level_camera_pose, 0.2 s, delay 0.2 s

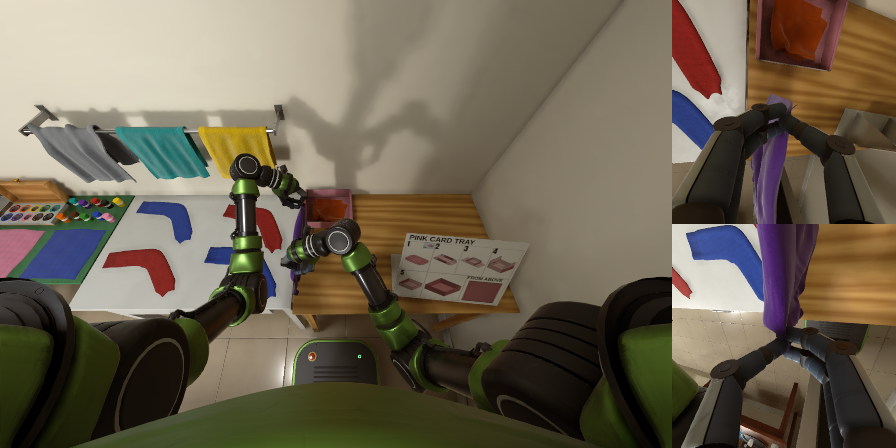R -123 655 256, -33 94 -2, 94 33 5, 0, tips 0 -5 141, 12 7 145, -12 6 144. L -136 655 508, 25 96 12, 96 -26 5, 0, tips 0 3 142, 12 -6 145, -12 -6 145. Base. Head 0 57. Camera 950, 0 84 54, 100 0 0
R469664314467594498594533505000t500500500i500500500m500500500 L466664377525596512596474505000t500500500i500500500m500500500 B500500500 E500500

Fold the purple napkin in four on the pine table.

R474667314472596499596528503000t500511494i500489495m500490495 L471667377524596513597475504000t500488494i500511494m500513494
